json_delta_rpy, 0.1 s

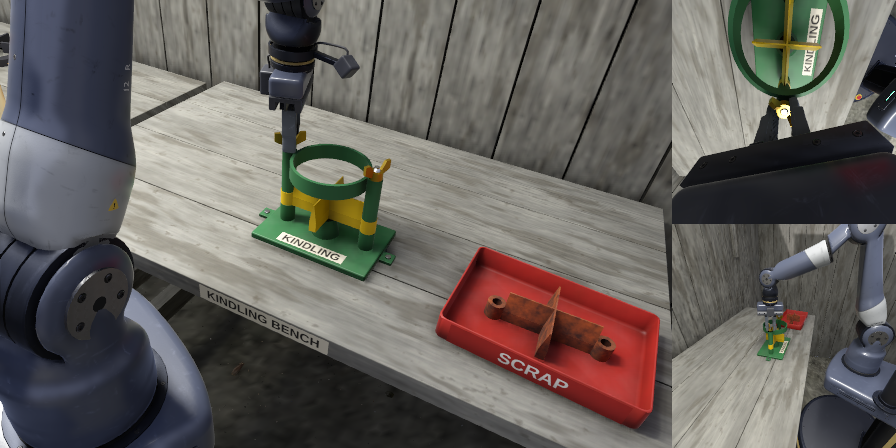R 455 175 943, 1 0 -100, -72 -69 0, 19. Base. Camera 21 -398 1322, 56 58 -60, 76 -64 8

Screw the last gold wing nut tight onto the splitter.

{"arm": {"position": {"x": 0.1, "y": 0.3, "z": -0.1}, "rotation": {"roll": 0.2, "pitch": 0.0, "yaw": 0.0}, "grip": 0.43}}
